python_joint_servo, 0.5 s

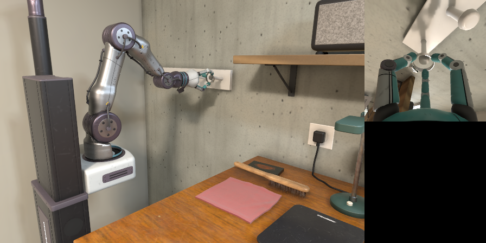R joints 5 9 130 -48 -10, 540 -43 328, 100 -9 0, 2 17 99, 35, tips 0 -25 122, 17 10 122, -24 14 122. Torso joints 619. Camera -317 -805 410, 66 71 -24, 73 -68 0
arm.servo_j([0.092, 0.160, 2.261, -0.846, -0.170])
arm.gripper.move(0.035)
arm.move_thumb(0.000, -0.025, 0.122)
arm.move_index(0.017, 0.010, 0.122)
arm.move_middle(-0.024, 0.014, 0.122)
torso.move(0.619)

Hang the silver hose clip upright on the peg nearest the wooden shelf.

arm.servo_j([0.083, 0.274, 2.127, -0.826, -0.172])
arm.gripper.move(0.020)
arm.move_thumb(0.000, -0.017, 0.120)
arm.move_index(0.008, 0.005, 0.118)
arm.move_middle(-0.013, 0.007, 0.119)
